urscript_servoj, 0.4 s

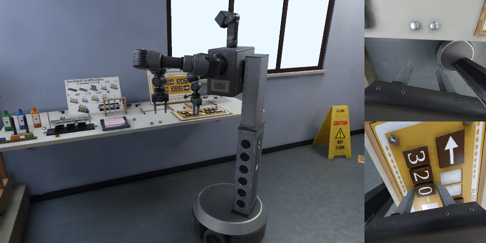R joints 85 14 -117 121 -67 -19 -39, 365 -125 24, 0 0 -100, 80 -60 0, 57. L joints 99 35 -114 121 -71 -3 125, 440 240 122, 0 0 -100, -75 -67 0, 57. Torso joints 802. Base. Camera -543 1578 646, 49 -80 -34, -86 -52 -1
servoj([1.4848, 0.2488, -2.0504, 2.1152, -1.1739, -0.3244, -0.6749]) # right
rq_move(124) # right
servoj([1.7299, 0.6135, -1.9820, 2.1102, -1.2314, -0.0461, 2.1893]) # left
rq_move(124) # left
set_torso([0.802])
set_base([0.000, 0.000, 0.0000])

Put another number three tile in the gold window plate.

servoj([1.5086, 0.2567, -2.0387, 2.1413, -1.1858, -0.3053, -0.6395]) # right
set_base([0.000, 0.000, 0.0003])
